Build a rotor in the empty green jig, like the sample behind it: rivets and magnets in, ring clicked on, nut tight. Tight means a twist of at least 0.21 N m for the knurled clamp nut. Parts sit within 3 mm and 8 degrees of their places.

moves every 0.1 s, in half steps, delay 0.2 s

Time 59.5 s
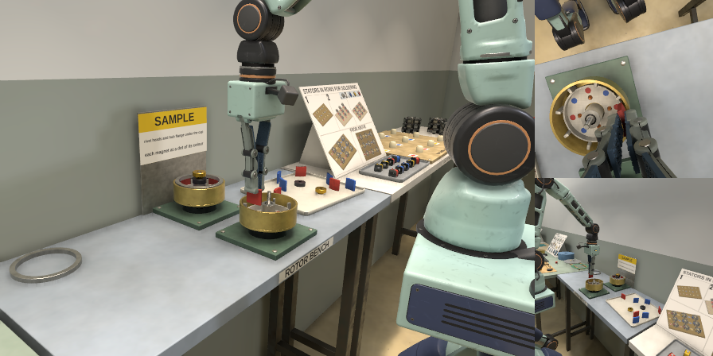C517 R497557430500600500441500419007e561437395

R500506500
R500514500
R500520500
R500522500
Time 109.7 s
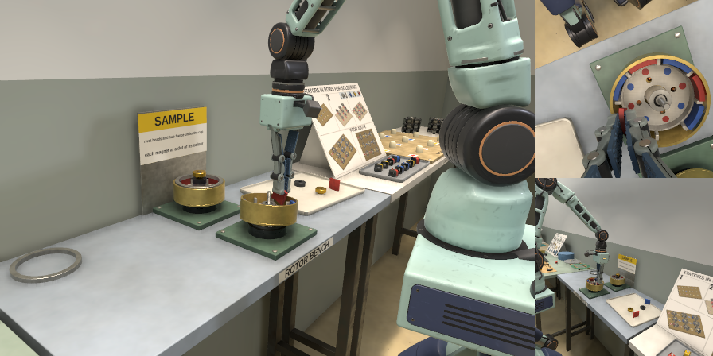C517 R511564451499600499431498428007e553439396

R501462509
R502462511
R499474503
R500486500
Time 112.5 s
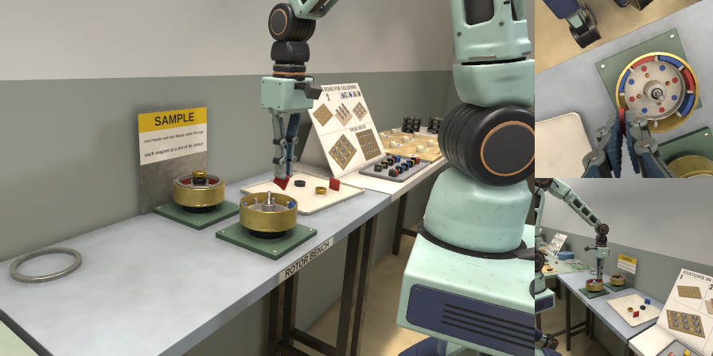C517 R512555451500600500430500429007e560437395

R500502500
R494504502500496500500
R491508504500492500500
R493512504
R497516502
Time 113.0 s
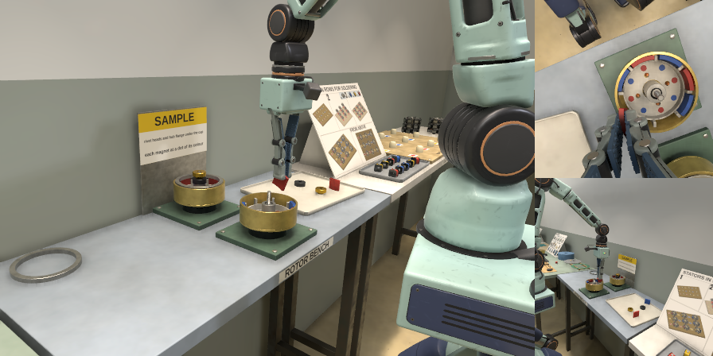C517 R511556451500600500431500427007e559438395

R500520500
R503522501e479506497
R501524502
R501526502
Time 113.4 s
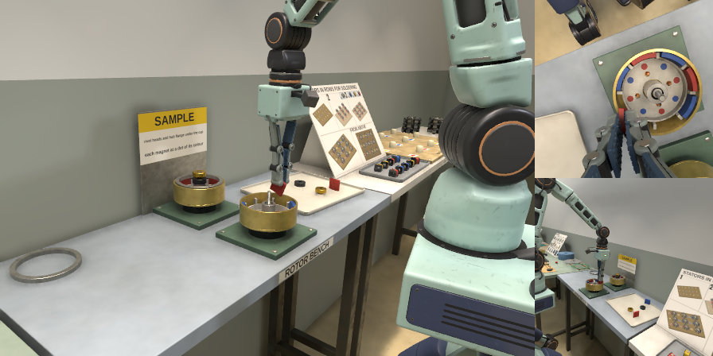C517 R510560452500600500432500426007e555439396

R505530504500504500500
R504528499499506498500
R503518508
R500512507502504499500
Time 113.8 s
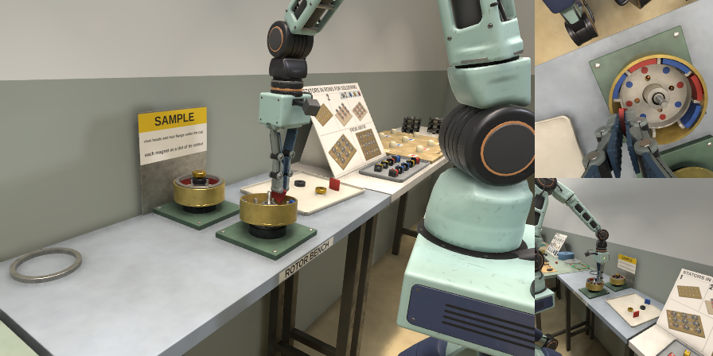C517 R511564451499600499432498427007e552439396

hold
hold
R500502507
R500490507
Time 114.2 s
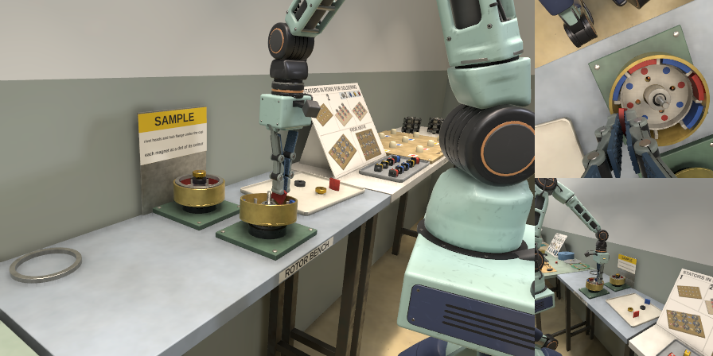C517 R511564451499600499431498428007e552440396

R500474507
R499462510
R501464509
R498474501
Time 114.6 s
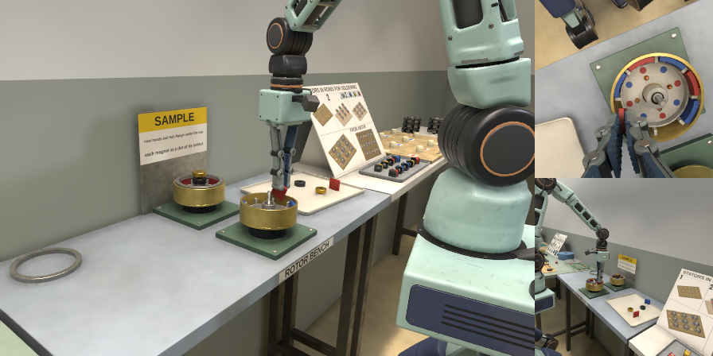C517 R511560451499600499430499428007e554439395

R499486498
hold
hold
R500486500
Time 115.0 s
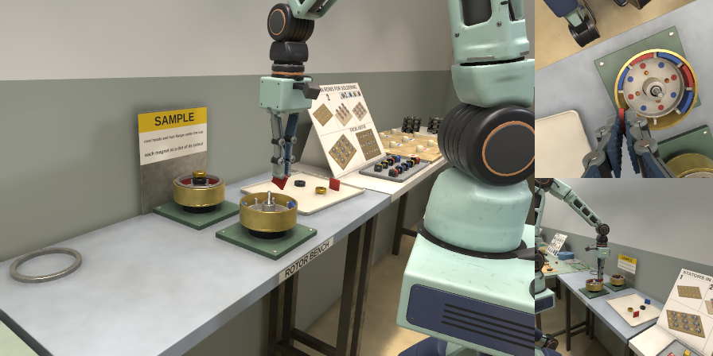C517 R511556452499600500430499429007e558438395

R501474502499500498500
R506474513498500497500
R514482532497500495500
R528492561492498491500
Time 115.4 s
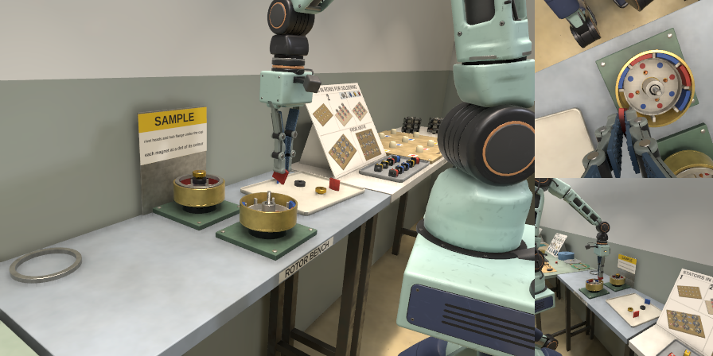C517 R511552452500600499430500429007e560437395

R541500588486496485500
R548514607482496480500
R548526607483496478500
R544548593484496479500
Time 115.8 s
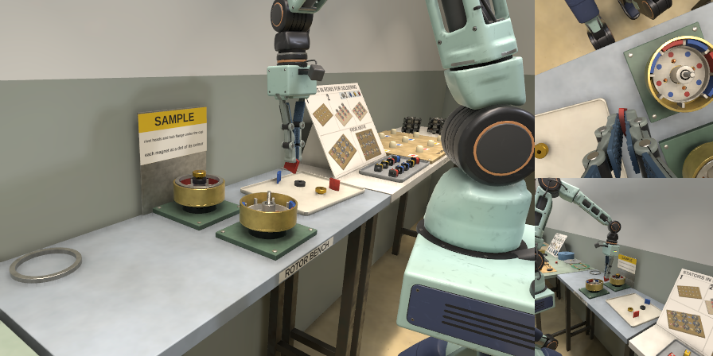C517 R518551467508599491431499427007e549441400

R533568569487496484500e428574580
R519584540492496488500
R505588516497498492500
R499570503
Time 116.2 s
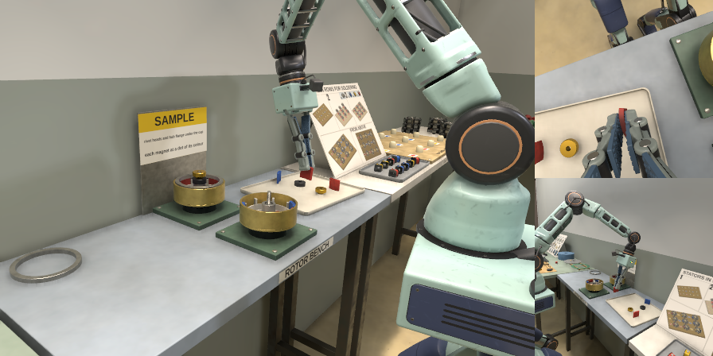C517 R528563485522595478433498426007e530456420

R499544498
R499520498
hold
R500500500
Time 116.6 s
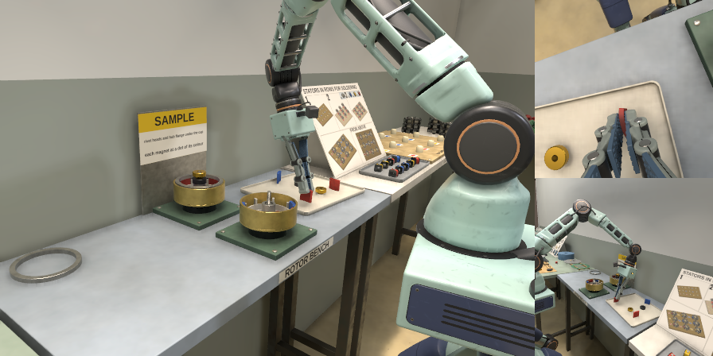C517 R528576485524594477433499425007e524465426

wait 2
R501502502
R503504501
hold
R500502500
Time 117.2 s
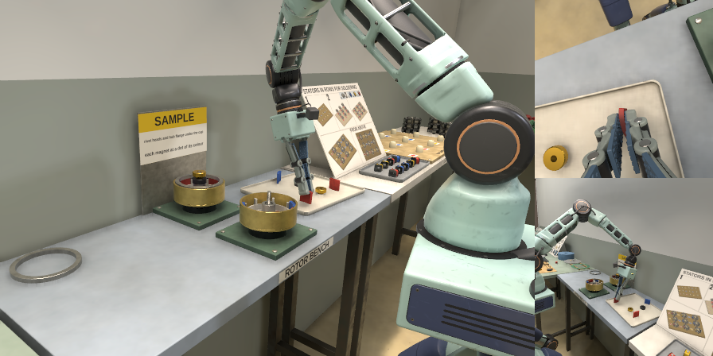C517 R528576486524594478433499425007e524465426

R500504500
R500508500
R500506500
R500504500
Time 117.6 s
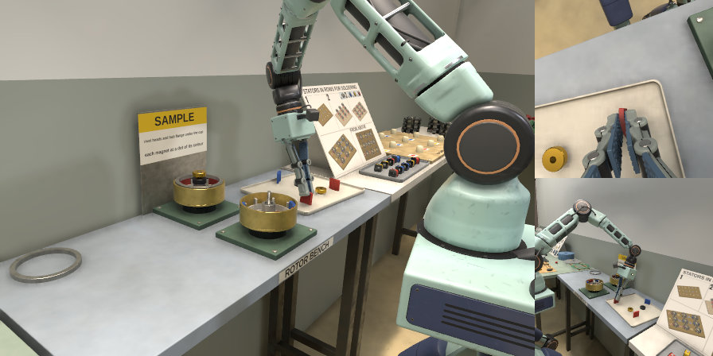C517 R528578486524594478433499425007e523465427

hold
hold
R500504500
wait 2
R500502500
R500500500500500500515
R500500500500500500510
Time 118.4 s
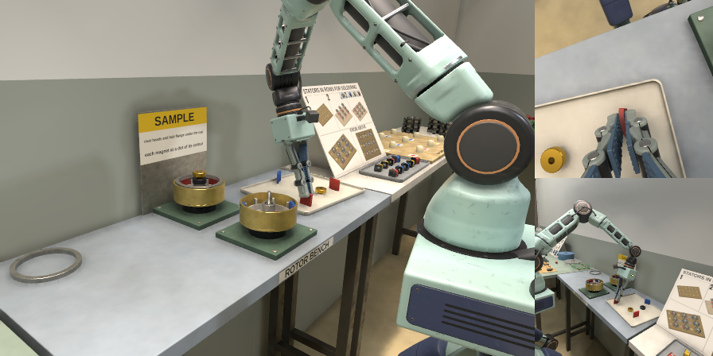C517 R528578486524594478433499425007e523466427

hold
hold
R500496500
R500486500
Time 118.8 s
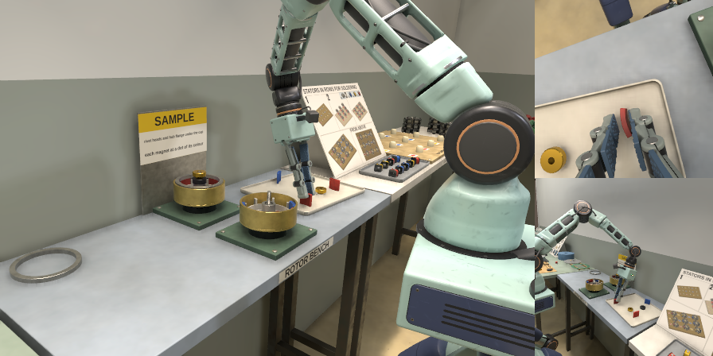C517 R528578486524594478433499425017e523466427

R500472500502500503500
R502458499509500511500
R505454497518500520500
R504470495522500526500
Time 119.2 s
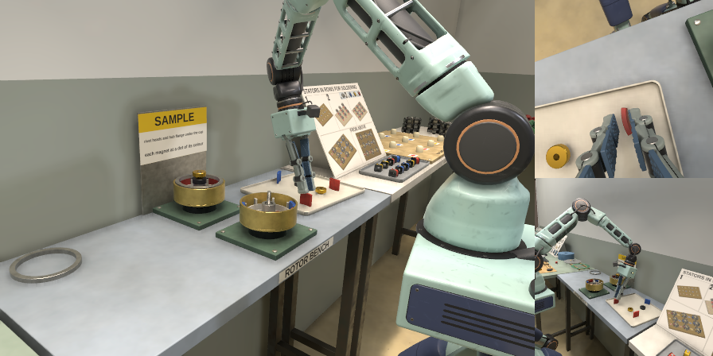C517 R528574486522595479433499425017e525464426

R501496494523500528500
R501516497517500522500
R502522499512502514500
R502514499506502506500
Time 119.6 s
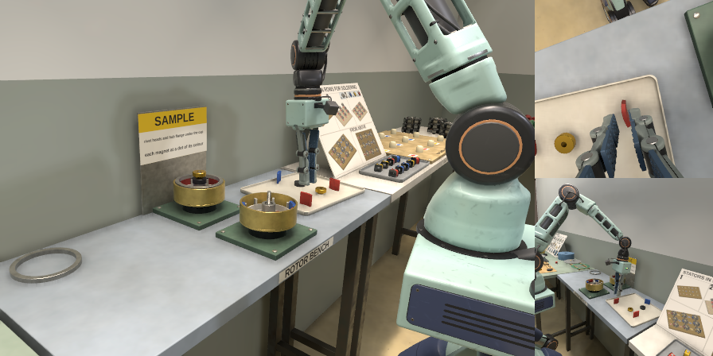C517 R529570485504600496434499425017e537451417

hold
R500500500
hold
hold
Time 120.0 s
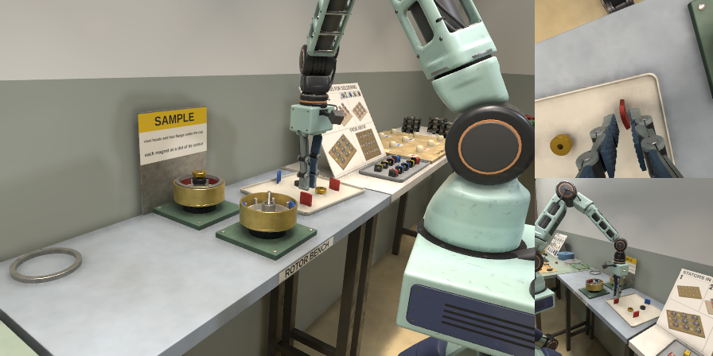C517 R529572484500600500433500426017e540449415

hold
R500514500500498500500
R498524501500496500500e487510509
R498524501e487510509
R500516500501498502483e492506505
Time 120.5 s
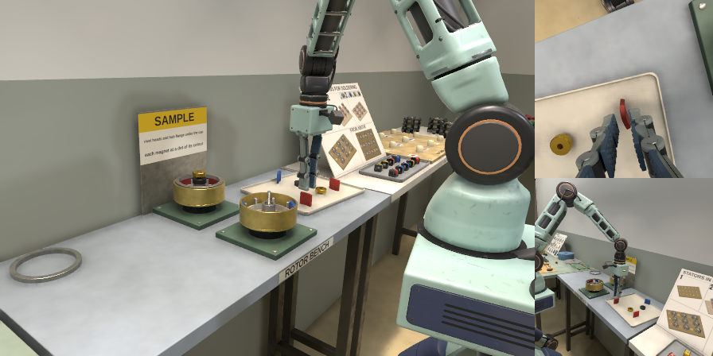C517 R529573485500600500433500425017e539449416

R502510499e498504504
R500504500500500500500
hold
hold
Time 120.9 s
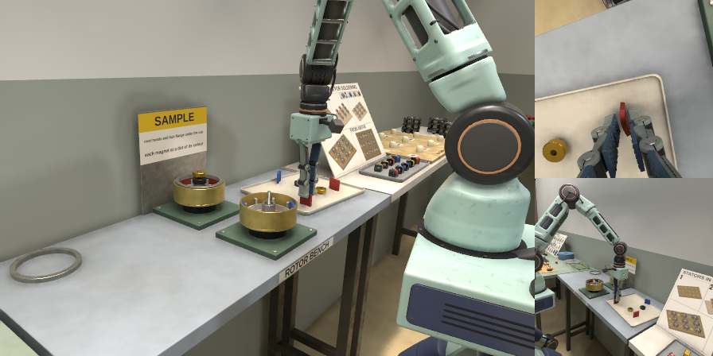C517 R529577485499600500435499424010e537451418

hold
hold
R498488497
R495472489
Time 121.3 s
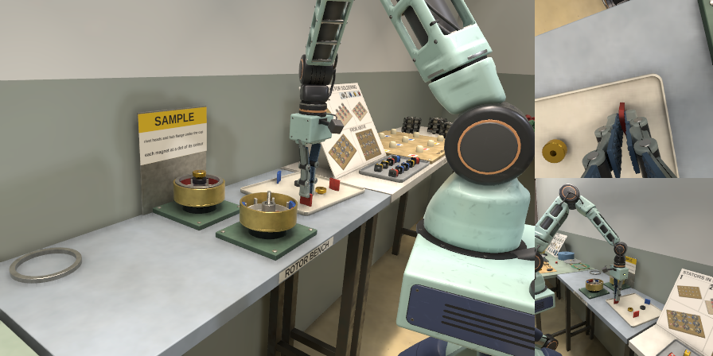C517 R529577485500600500434499424007e537451418

R484456465500498500500
R472446439500494500500
R464438419500492500500
R458438410497492499500
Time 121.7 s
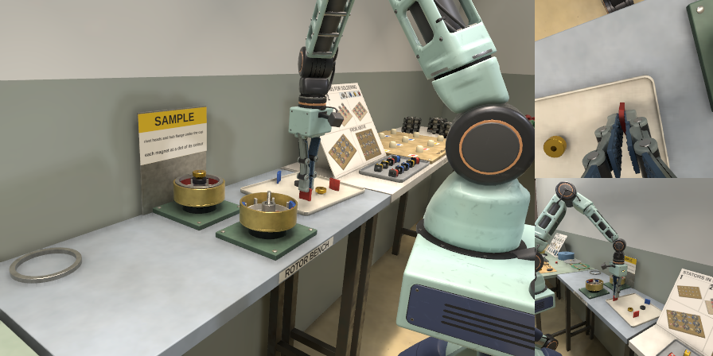C517 R527572481499600500435499424007e540448413

R455440405497492499500
R459448408497492499500
R467468424
R474490445497498499500
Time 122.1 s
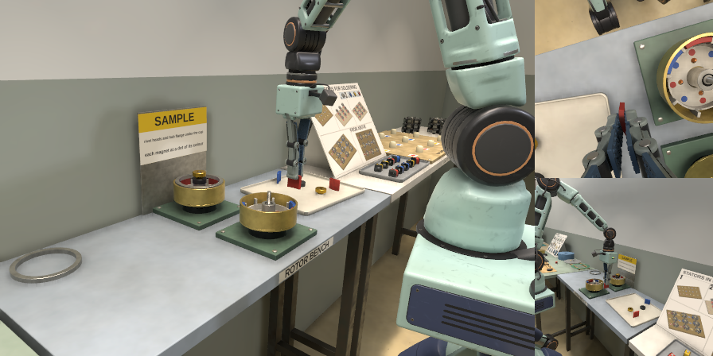C517 R518558463500600500440500420007e554439399

R484510468499498498500
R494520487
R501516497
R500506500
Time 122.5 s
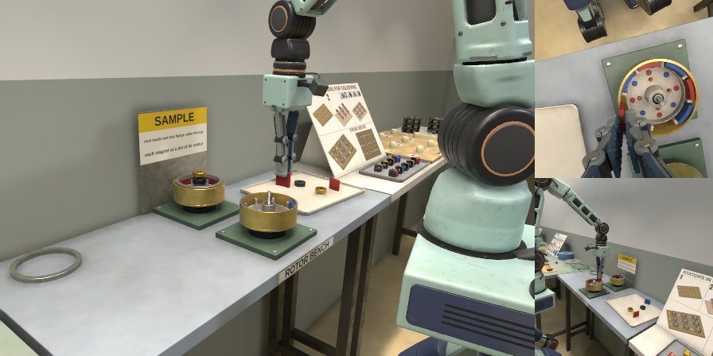C517 R512555450500600500442500419007e560437395

hold
hold
R500504500
R500510500
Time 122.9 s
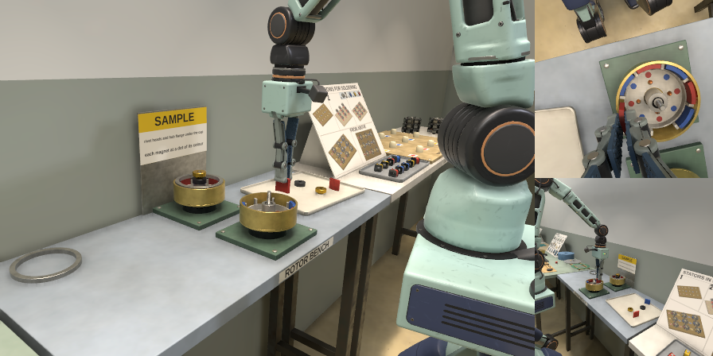C517 R512557450500600500442500418007e559438395

R498518501
R498522501
R501524502
R503522501
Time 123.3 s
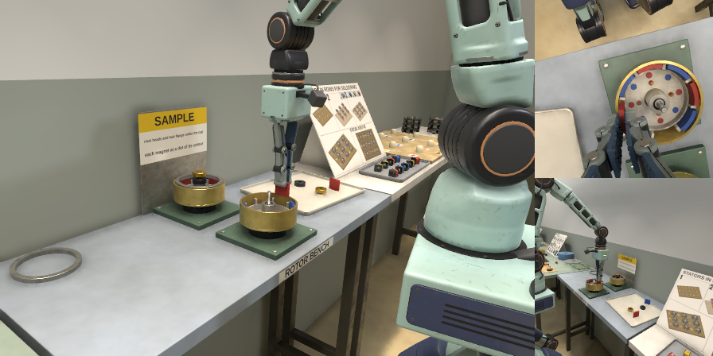C517 R512560450500600500442500418007e557438395

R503518501501504502500
R503514498501506502500
R502508499500504500500
hold
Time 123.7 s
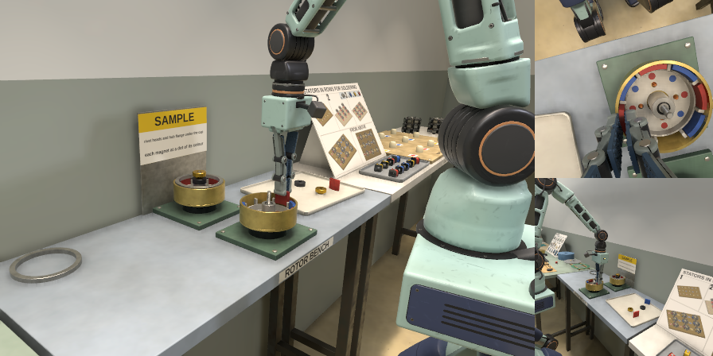C517 R512565450500600500440500420007e554439396

hold
hold
R500500500500502500515
R500500500500502500506
hold
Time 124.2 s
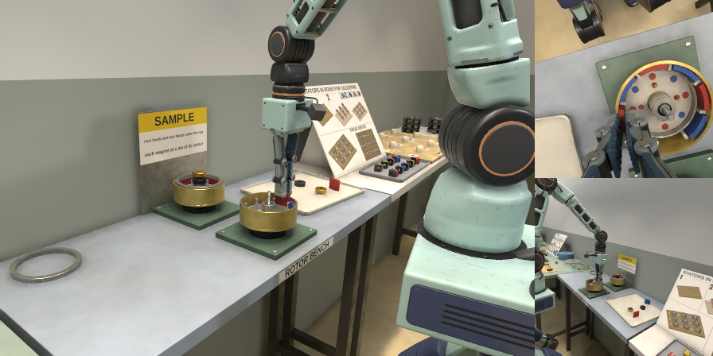C517 R512565450500600500440500420007e553439396

hold
R500498500
R502486503
R507476510500500500504
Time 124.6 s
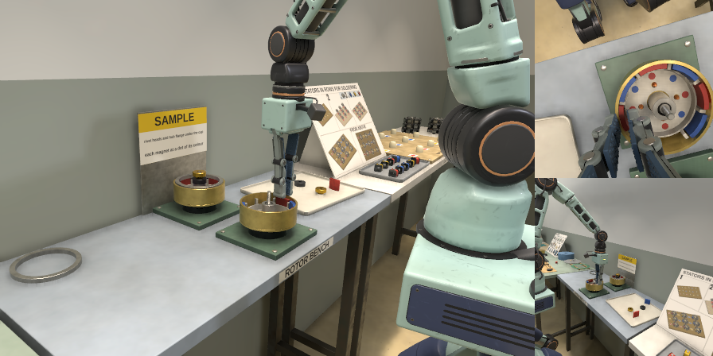C517 R512565450500600500439500421013e553439396

R522474538500502500500
R538480569500504500500
R547494591498506501500e470510527
R556504604500508500500e454518540
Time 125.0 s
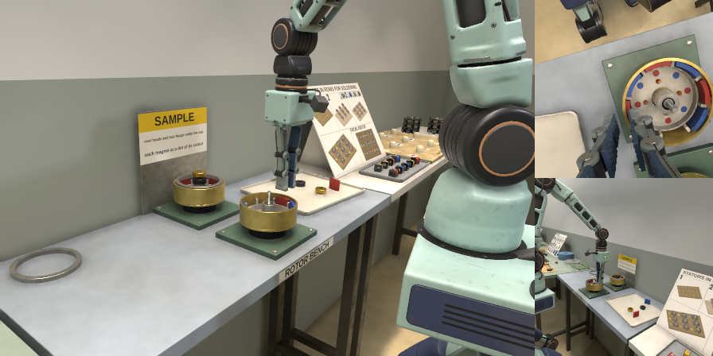C517 R515561454500600500439500421017e556439396

R562510613502510499500e453524552
R562512610502510499500e459530562
R562512610502510499500e465534571
R561512608500510500500e471536576
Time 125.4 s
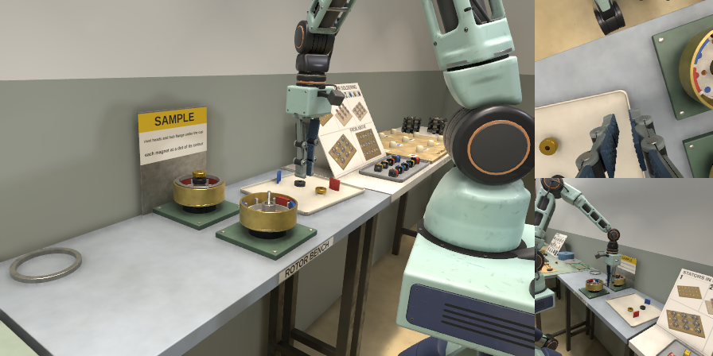C517 R527561475500600499434499425017e548442405

R562512613503510501500e478540584
R559516609503510501500e486544585
R552524595502508499500e495546580
R546532582502506499500e499546572
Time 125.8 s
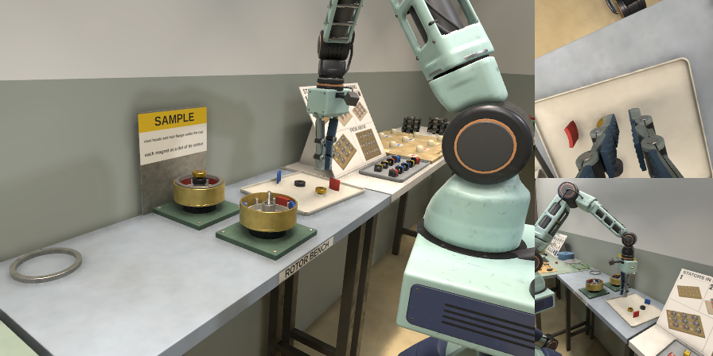C517 R541564499499600499428499430017e541451423

R527534552e498534549
R510530520e497518521
R501518504
hold
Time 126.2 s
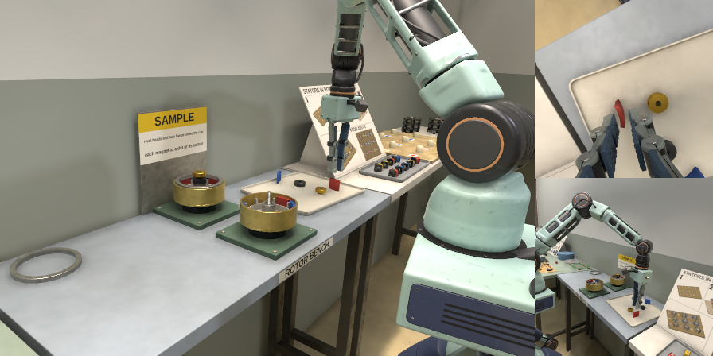C517 R551570516499600498425498434017e541461439

hold
hold
hold
R500512500
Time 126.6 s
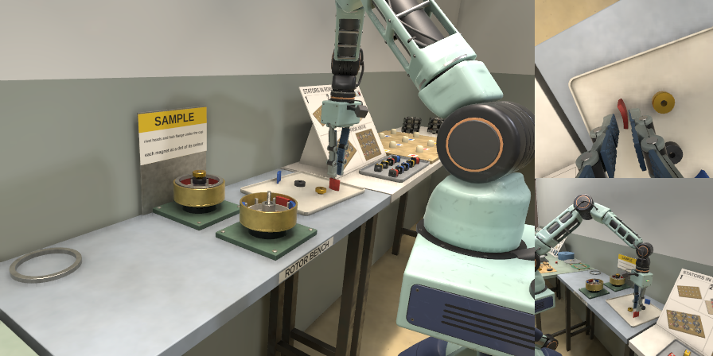C517 R551572517499600499425499433017e541462440

R500522500
R500522500
R500514500501500502483
R500508500
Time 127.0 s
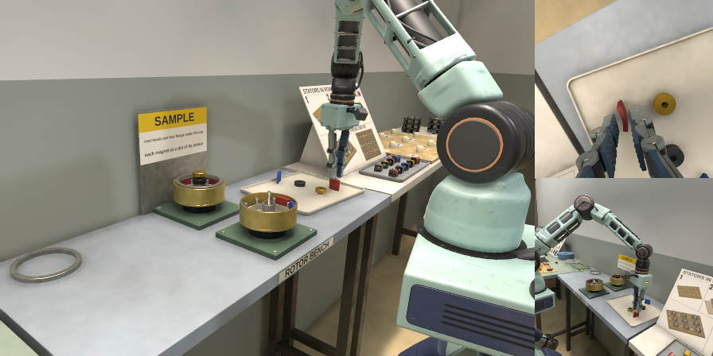C517 R551575516500600499425499433017e540462440

R500504500500500500500
hold
hold
hold
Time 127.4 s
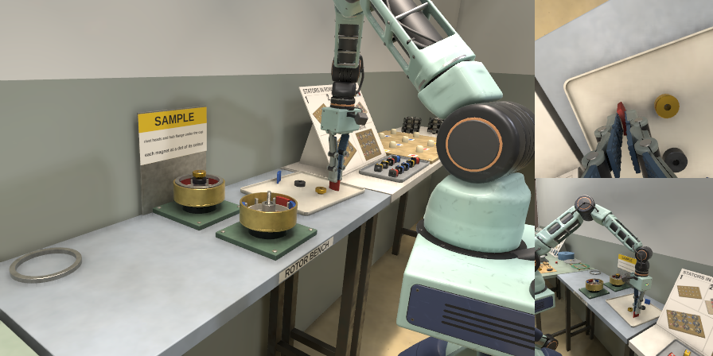C517 R551577517499600499425499433007e540463441

hold
R497488495500502500500
R490472488500506500500
R470458462500518500500
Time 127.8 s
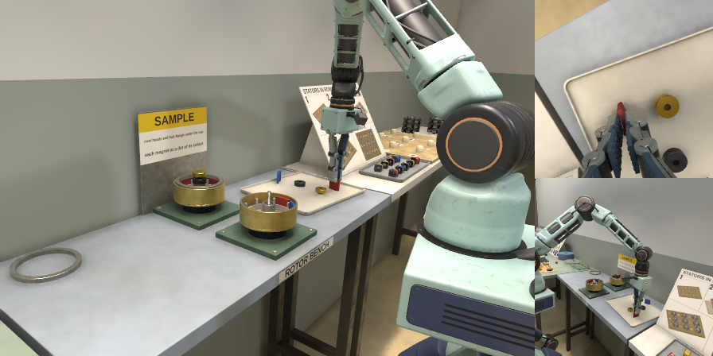C517 R551577517499600499425499433007e540463441

R451456436499530498500
R433460415499542498500
R426468405500550500500e476466408
R424472402498558501500
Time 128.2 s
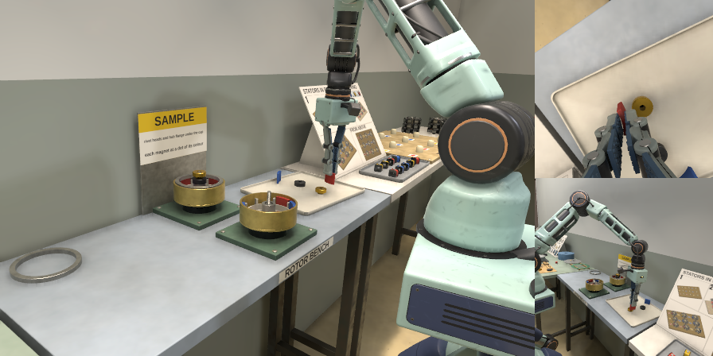C517 R545569509499600500417499444007e539457431

R422474398497562499500
R423474400497564499500
R422474398497566499500
R423474400498564501500e498490413
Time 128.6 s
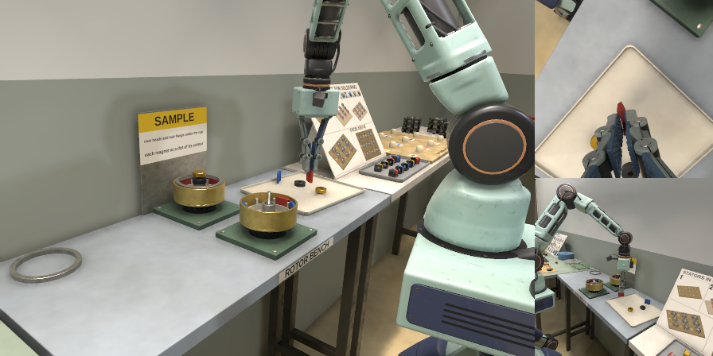C517 R528563488499600500402499482007e535450411

R424474402498562501500
R423474400497556499500
R424478402497550499500
R434488417498538501500
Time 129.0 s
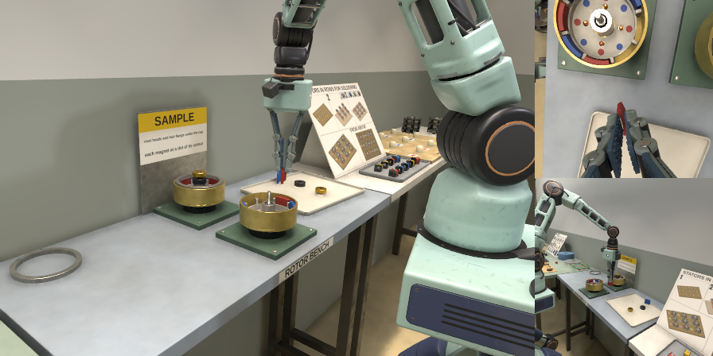C517 R509556464500600500406500535007e535447387

R452498438498526501500
R473512465498514501500
R488522486500506500500e483512489
R497516499e488508496
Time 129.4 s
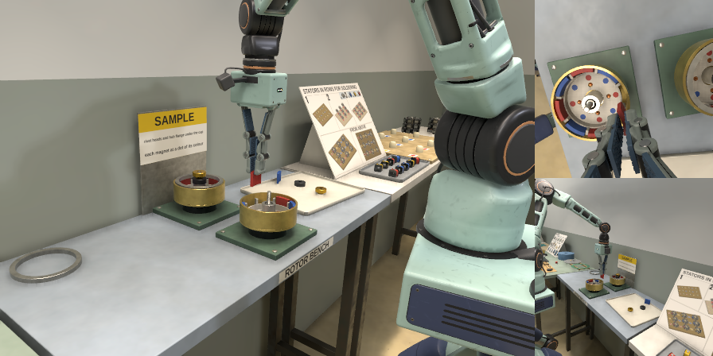C517 R497554449500600499417500556007e535447378

Re496502501
hold
hold
R500506500
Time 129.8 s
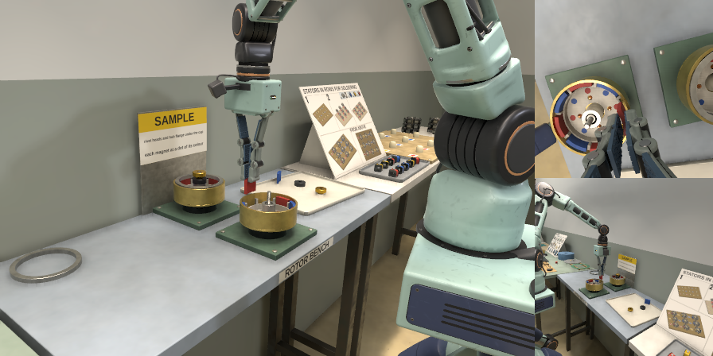C517 R495557447500600499419501559007e532449377

R500514500
R500520500
R498522501
R498524501
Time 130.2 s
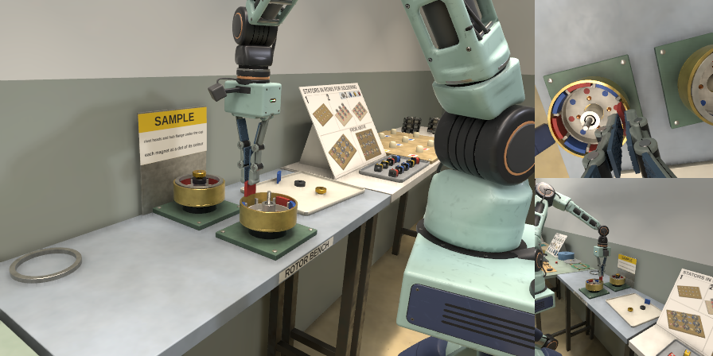C517 R495559447500600499419501559007e532449377

R499524503
R500518500500502500500
R501514502500504500500
hold
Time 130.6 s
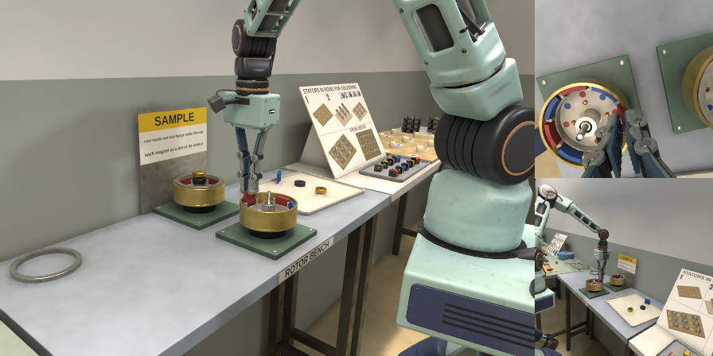C517 R495564447500600499419501559007e529451378

hold
hold
R500500500500500500514
R500500500500500500506
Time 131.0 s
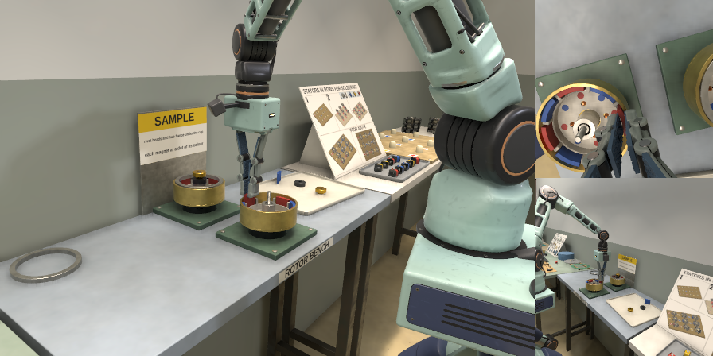C517 R495565448500600499420501560007e528452379

hold
hold
R500498500
R499488503
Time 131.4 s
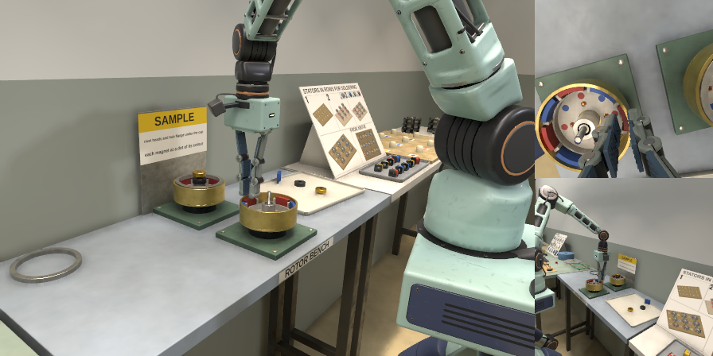C517 R495565448500600499420501560013e528452379

R501478509500498500504
R507476536500496500500
R512478566500494500500
R520490592498490501500e473516558
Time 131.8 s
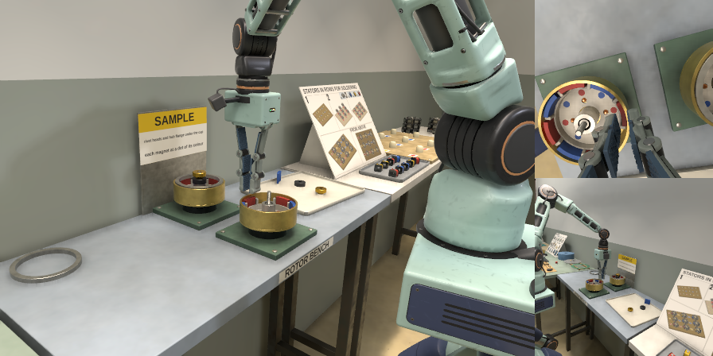C517 R495562449500600499419501559013e529451379

R523500609500484500500
R523508616500482500500
R522510614500482500500
R523510616501482502500
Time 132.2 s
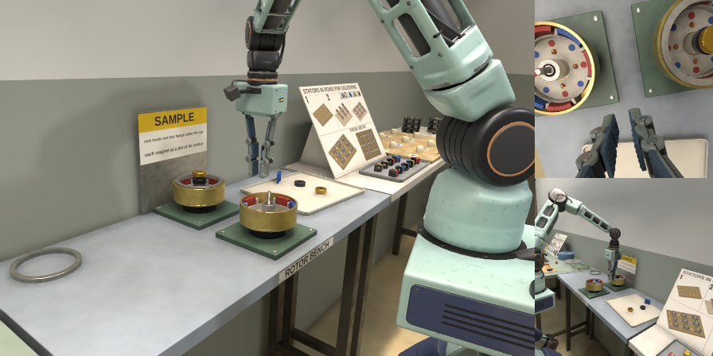C517 R500561473500600498413501550017e523455396

R523510619503480501500e483538590
R524510618503480501500e487542590
R523512616501482502500e496546593
R523512616501482502500e505550595
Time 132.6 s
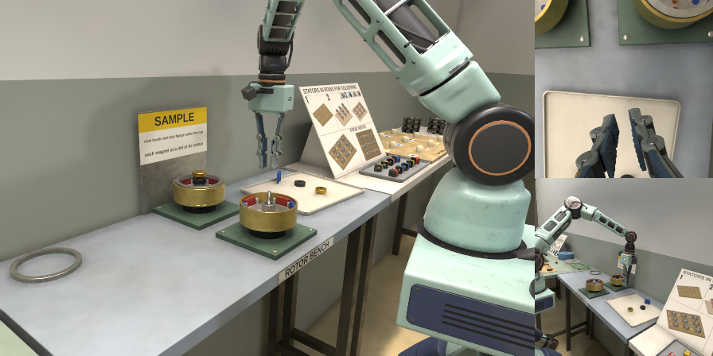C517 R506563499500600498407501537017e519464417

R521514613503484501500
R520524599503488501500
R515532578501490502500
R507532548
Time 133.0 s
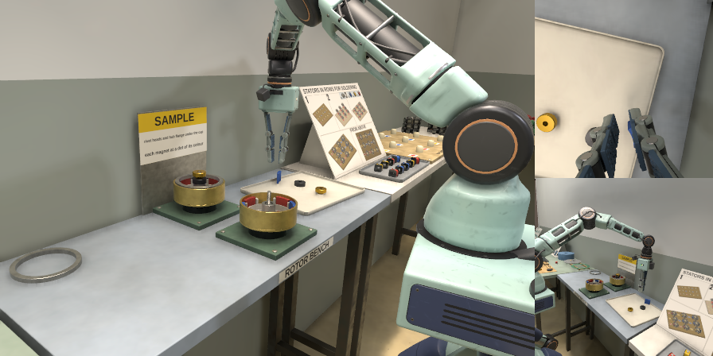C517 R511566520500600498404501527017e520473433

R503528519
R499514503
R500504500503500501500
hold
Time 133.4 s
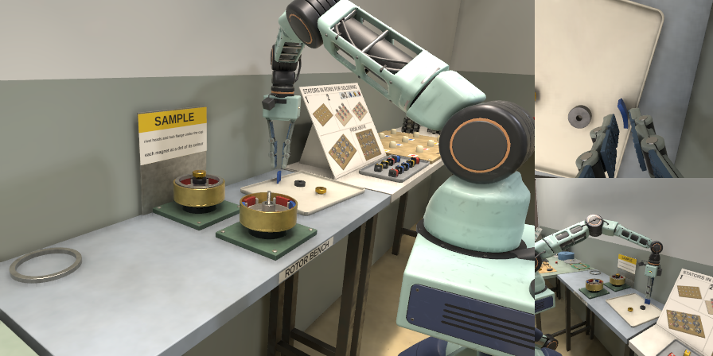C517 R514572529500600498403500523017e523482444

hold
R498512501
R500522500
R499522498
